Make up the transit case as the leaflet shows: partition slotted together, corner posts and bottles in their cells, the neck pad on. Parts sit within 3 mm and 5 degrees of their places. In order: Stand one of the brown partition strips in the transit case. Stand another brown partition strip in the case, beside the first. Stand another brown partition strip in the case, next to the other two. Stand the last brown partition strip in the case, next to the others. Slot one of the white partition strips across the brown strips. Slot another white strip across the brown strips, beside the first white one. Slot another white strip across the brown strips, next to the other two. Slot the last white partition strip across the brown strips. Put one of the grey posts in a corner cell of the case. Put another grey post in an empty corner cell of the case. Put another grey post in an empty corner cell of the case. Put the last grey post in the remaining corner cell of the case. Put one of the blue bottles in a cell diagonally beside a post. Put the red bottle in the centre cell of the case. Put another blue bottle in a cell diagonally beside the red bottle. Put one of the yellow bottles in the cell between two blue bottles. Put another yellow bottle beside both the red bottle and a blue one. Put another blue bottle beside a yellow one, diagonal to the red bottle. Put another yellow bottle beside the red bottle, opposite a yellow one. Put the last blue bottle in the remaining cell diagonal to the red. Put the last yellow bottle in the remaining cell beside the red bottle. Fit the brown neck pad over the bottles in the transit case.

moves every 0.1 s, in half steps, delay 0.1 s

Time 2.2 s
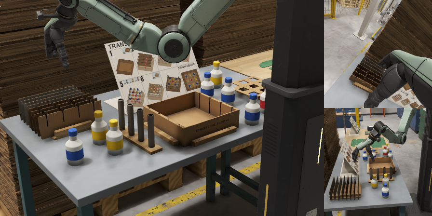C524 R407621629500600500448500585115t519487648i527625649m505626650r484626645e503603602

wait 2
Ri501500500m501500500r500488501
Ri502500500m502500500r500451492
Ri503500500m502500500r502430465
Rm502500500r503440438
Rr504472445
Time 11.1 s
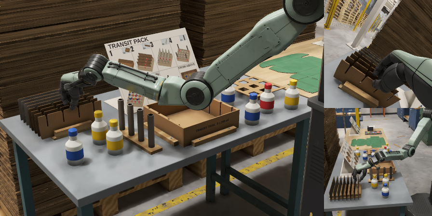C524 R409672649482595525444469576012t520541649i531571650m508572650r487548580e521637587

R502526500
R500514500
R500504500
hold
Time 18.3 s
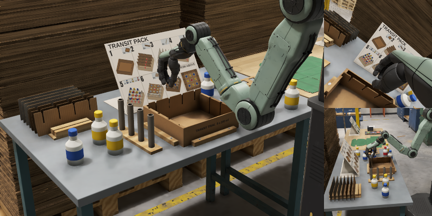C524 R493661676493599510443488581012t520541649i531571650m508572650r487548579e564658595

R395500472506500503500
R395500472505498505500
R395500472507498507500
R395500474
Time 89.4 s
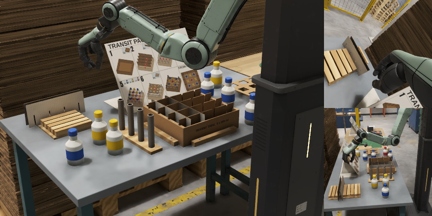C524 R423647685510598515416500554011t519541648i531571649m508572650r487548580e520615628

R425532515502530500500
R435532515502526502500
R443532514502522502500
R450532513502520500500
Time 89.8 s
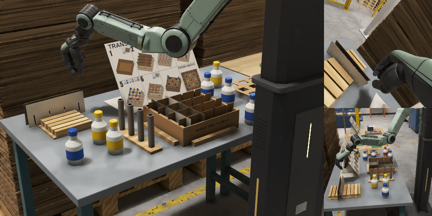C524 R409653688513598513427500569011t519541648i531571649m508572650r487548580e508608630

R454530511500520500500
R458530512500518500500
R466526509502514500500
R483516506502508500500
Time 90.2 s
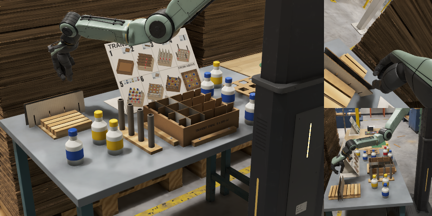C524 R398659691515598511439500580011t519541648i531571649m508572650r487548580e492594633

hold
hold
hold
hold
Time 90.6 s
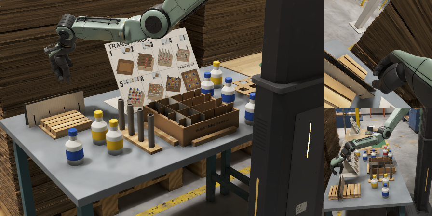C524 R398660691515598512440500580011t519541648i531571649m508572650r487548580e491593633

R500502500
hold
hold
hold
R500506500
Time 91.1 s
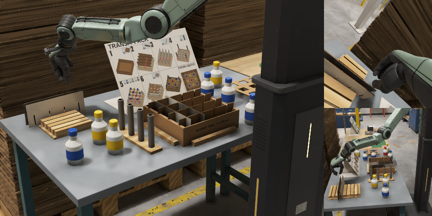C524 R398660691515598512440500580011t519541648i531571649m508572650r487548580e491593633

R500520500e500518500
R500532500e502536500
R502536500e502540500
R500524500e502528500
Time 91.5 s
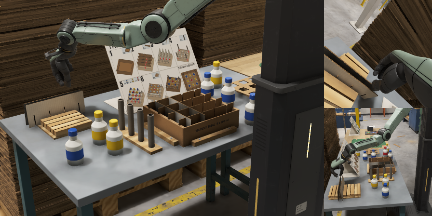C524 R398667691515598512440500580011t519541648i531571649m508572650r487548580e491599633

R500510500
hold
hold
hold
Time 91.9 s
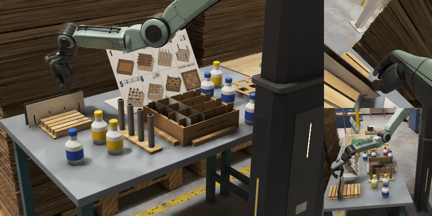C524 R398668691515598512440500580011t519541648i531571649m508572650r487548580e491600633

R500504500
R502512500
R502518502
R500518502
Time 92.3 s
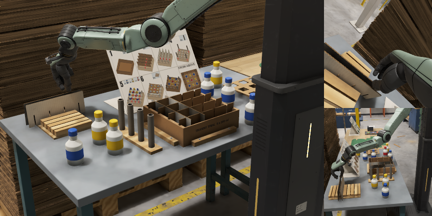C524 R398670691515598511440500580011t519541648i531571649m508572650r487548580e491600634

R500514502
R500508500
R503504496
R505500493
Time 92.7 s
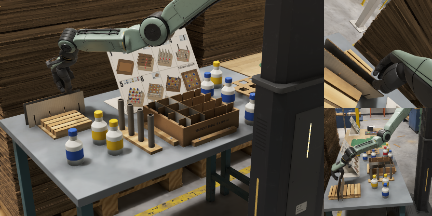C524 R398672691515598511440500580011t519541648i531571649m508572650r487548580e491600634

R510500489
R508500489
R505500495
R497500504
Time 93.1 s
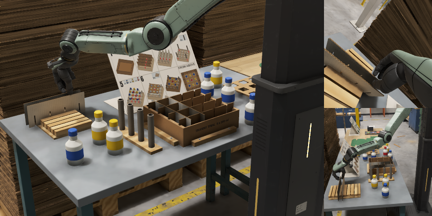C524 R399672689515598512440499580011t519541648i531571649m508572650r487548580e493602632

R492502511
R492502511
R497506506
R500512500
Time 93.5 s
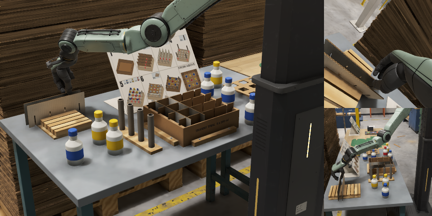C524 R398673691515598511440500580011t519541648i531571649m508572650r487548580e491600634

R500514498
R502516498
R502516498
R500510500
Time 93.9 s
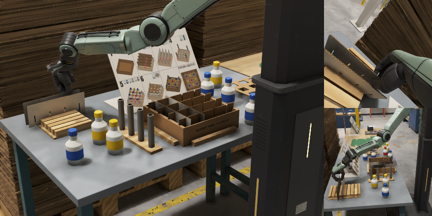C524 R398676690515598512440500580011t519541648i531571649m508572650r487548580e490599634

hold
hold
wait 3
R500498500
hold
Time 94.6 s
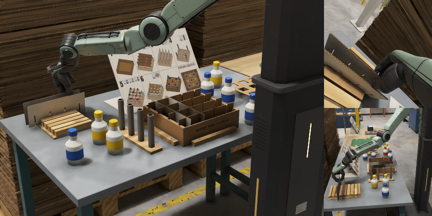C524 R398677690515598512440500580011t519541648i531571649m508572650r487548580e490599634

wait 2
Rt500502501i500498501m500496500
Rt500504501i500496501m500495500
Rt500505500i500495500m500495500
Rt500506500i500493500m500494500
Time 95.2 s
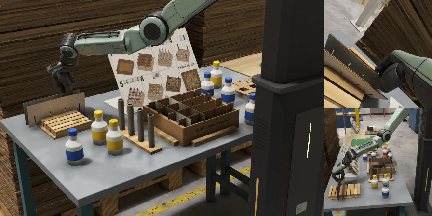C524 R398677690515598512440500580006t519543649i531569651m508568650r487548580e490599634

Rt500506500i500494500m500495500
Rt500505499i499498499m500498499
Rt501511495i498496497m499497497r500500497
Rt502516493i498494496m499494496r500500496
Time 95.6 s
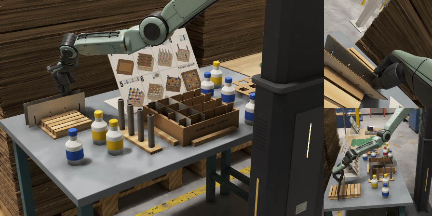C524 R398677690515598512440500580000t519546650i531565651m509565650r487548580e490599634

hold
Ri499492497m499493497r500500496
hold
Rr500500497
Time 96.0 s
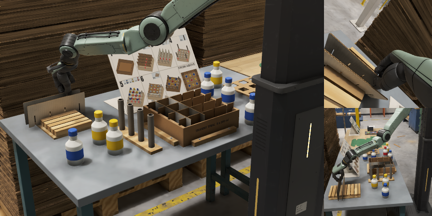C524 R398677690515598512440500580000t519548648i531565649m508565649r487548574e490599634

Ri498493498r500501497
R500494500
R500482500r500501497e502484502
R502468500e500466502
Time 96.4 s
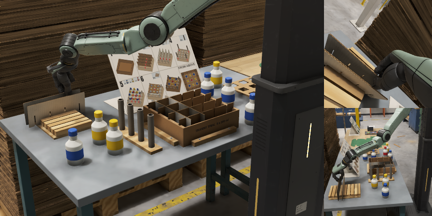C524 R398676690515598512440500580000t519548648i531565650m508565649r487549571e490599634

R502454500r500501497e502458500
R502448500e504462501
R500452500e502460500
R500458500r499502499e500458502
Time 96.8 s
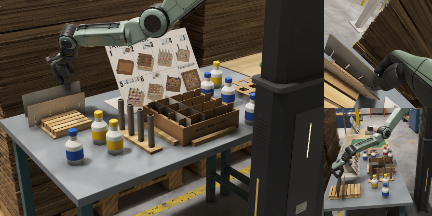C524 R398665690515598512440500580000t519548648i531565650m508565649r487550568e491589634

R500462500e498456502
R500470500e496454501
Re496470501
hold
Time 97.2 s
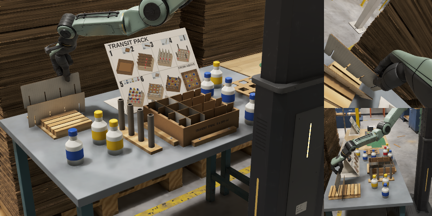C524 R398659690515598512440500580000t519548648i531565650m508565649r486552567e490581634

R500500500
hold
hold
R502476498498498500500
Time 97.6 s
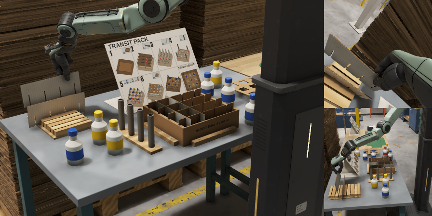C524 R398658690515598512440500580000t519548648i531565650m508565649r486552567e490580634

R507452497
R515446496500494500500
R523450493500490500500
R528452490500488500500
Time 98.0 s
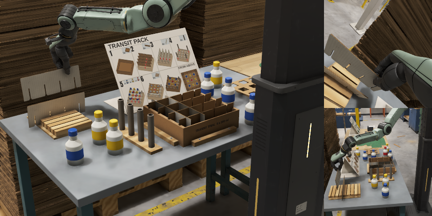C524 R400650690514598511438500579000t519548648i531565650m508565649r486552567e494585633

R534458489500486498500
R547468485500482498500
R556476480500476500500
R566484475500472500500t501514495i498492497
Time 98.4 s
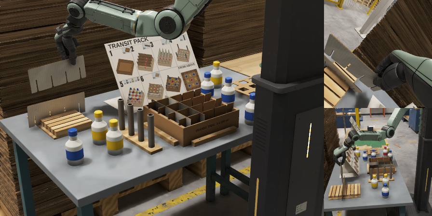C524 R409640687512598514428499569000t519548648i531565650m508565649r486552567e508597629

R579492473500468500500
R587498472500464500500
R589502473500464498500
R587502474500464498500
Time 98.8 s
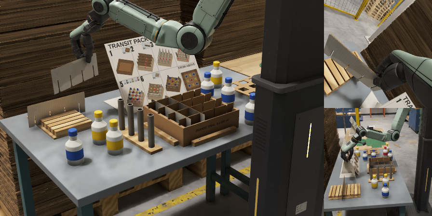C524 R424638681508598517414498552000t519548648i530565650m507565649r486552567e523606626

R588502477498462500500
R590502481498462500500
R589502487498464500500
R590502491498464500500
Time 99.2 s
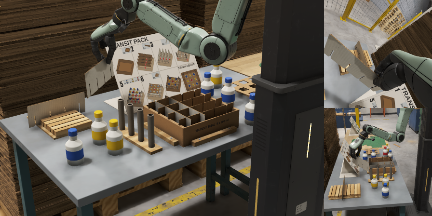C524 R445638676501598519402497522000t519548648i530565650m507565649r486552567e545614619

R590502493500464500500
R589502497500464500500
R591502501498462498500
R592502505498462498500
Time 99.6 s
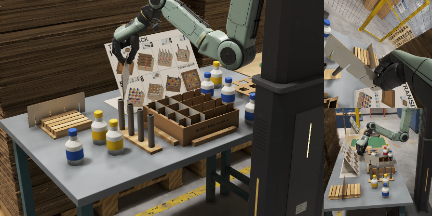C524 R465638674494598519400495494000t519548648i530565650m507565649r486552567e556616615

R590502509498464500500
R591504511498464500500
R593504514498464498500
R595510512498464498500
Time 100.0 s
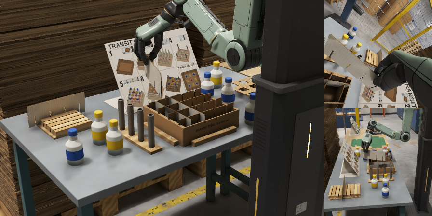C524 R485638676488598517406494466000t519548648i530565650m507565649r486552567e560616614

R600522511498466498500
R600536507498470498500
R594548504498478498500
R577552499499486496500
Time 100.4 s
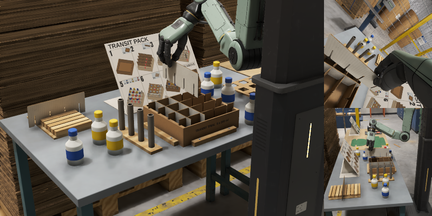C524 R507644678483598514417493444000t519548648i530565650m507565649r486552567e562616612

R553546498499494496500
R531532498
hold
hold
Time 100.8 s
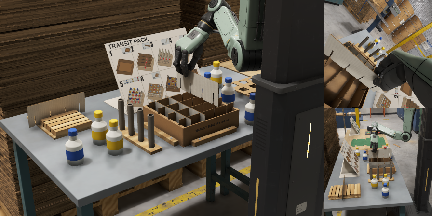C524 R517652677483598512419494441000t519548648i530565650m507565649r486552567e563616610

R500500500
hold
R500504500
R500512502498500502500
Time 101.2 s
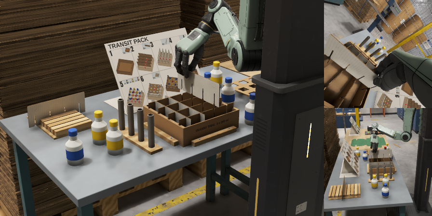C524 R517652677484598512419494441000t519548648i530565650m507565649r486552567e563616610

R500520500497500504500
R502524498501500506500
R502526498505500505500
R502526498
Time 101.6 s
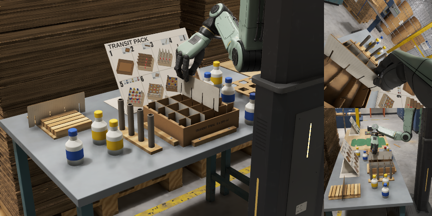C524 R517658677481597513420492441000t519548648i530565650m507565649r486552567e563616608

R503520496t501513496
R503510494
R503508496498502500500
R500512502494502497500
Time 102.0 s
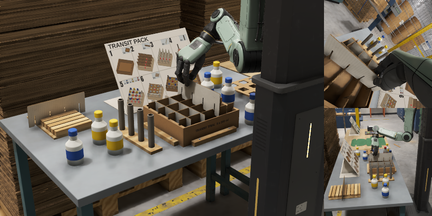C524 R517661676481597513419492441000t518548648i530564650m507565650r486552567e563616607

R497520504495500495500
R495526505497500495500
R495528505496500497500
R497524504
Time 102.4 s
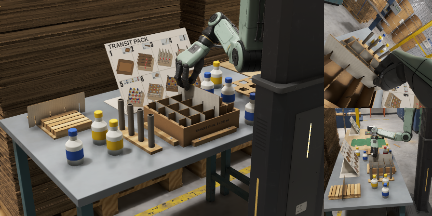C524 R517666677484598509419492442000t518548648i530564650m507565650r486552567e563616610

R500524500
R500530500
R500534500
R500536500
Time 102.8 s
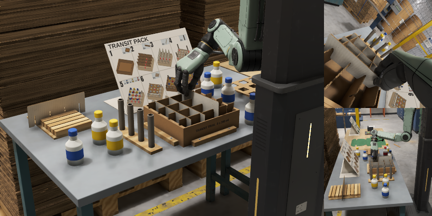C524 R517673677484598509419492442000t519548648i530564650m507565650r486552567e563616610

R500532500
R500524500
R500514500
hold
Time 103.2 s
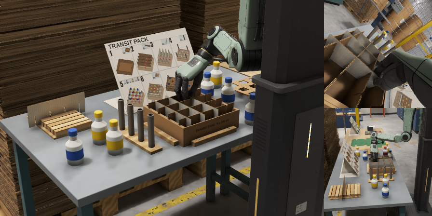C524 R517678677484598509419492442000t519548648i530564650m507565649r486552567e563616610

hold
R500502500t500508497i499496498m500496498
Rt500501500i500499500m500499500
R500500500t500499500i500501500m500501500
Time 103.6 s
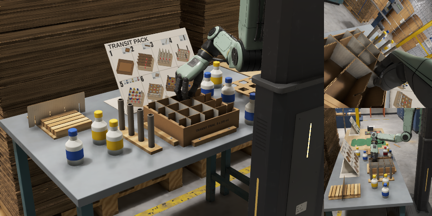C524 R517678677484598509419492442000t518547649i530565650m508565650r486552567e563616610

hold
Rt500499500i500501500m500501500
Ri500501500m500501500
Rt500496500i500505500m500505500
R500496500t501494500i500505500m500505500r500498505
R500478500t501496500r500499506
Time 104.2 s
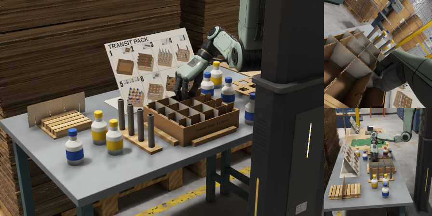C524 R517678677484598509419492442006t518544649i530569650m508569650r486552567e563616610

R500456500500502500500r500499506
R500432500500510500500r501499506
R496416499498522498500r501499505
R476422500496530497500r501498505
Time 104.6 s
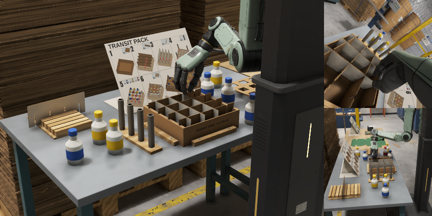C524 R517664677485598510414493449012t519541649i530571650m508572650r487550576e563616607

R453442501496534497500
R424468505496536497500r500499502
R402490508496536497500
R392498508498536498500
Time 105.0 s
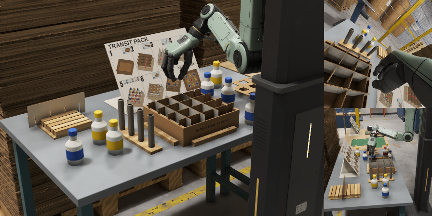C524 R501656678492599510404495474012t519541649i530571650m508572650r487548580e564616606

R390498508498536500500
R392500506498536502500
R392500506498536502500
R392500508498536502500
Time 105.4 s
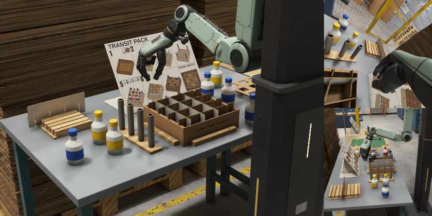C524 R477656680497599509400497502012t519541649i530571650m508572650r487548580e560616612

R392500508498534502500
R392502506498534502500
R392502506498536502500
R392506508498536502500
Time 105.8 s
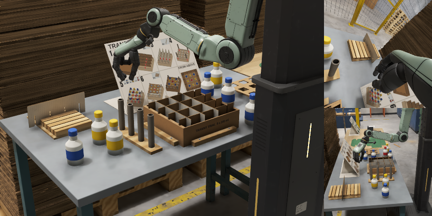C524 R454656682500600507404498529012t519541649i530571650m508572650r487548580e549614619

R392510508498536502500
R394514507498536502500
R396518507498536502500
R400522508497536504500
